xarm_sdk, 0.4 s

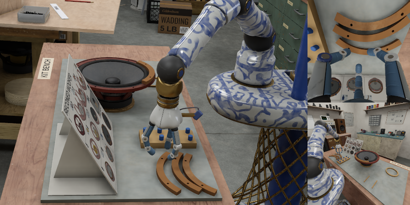R 447 427 72, -1 -1 -100, 49 87 -1, 47, tips 0 -31 146, 28 16 147, -27 16 146. Base. Camera 660 1609 796, -13 -89 -43, -99 11 7
arm.set_servo_cartesian([446.6, 427.4, 71.6, -179.4, -0.1, 151.0])
arm.set_gripper_position(283)
arm.move_thumb(0.0, -31.4, 146.4)
arm.move_index(27.6, 16.2, 146.5)
arm.move_middle(-27.2, 15.8, 146.3)
base.move(0.0, 0.0, 0.0)

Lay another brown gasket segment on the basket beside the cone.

arm.set_servo_cartesian([447.6, 456.3, 47.7, -179.8, -0.1, 150.0])
arm.set_gripper_position(284)
arm.move_thumb(0.0, -31.5, 146.1)
arm.move_index(27.1, 15.9, 146.5)
arm.move_middle(-27.1, 15.8, 146.3)
base.move(-0.1, -0.1, 0.0)
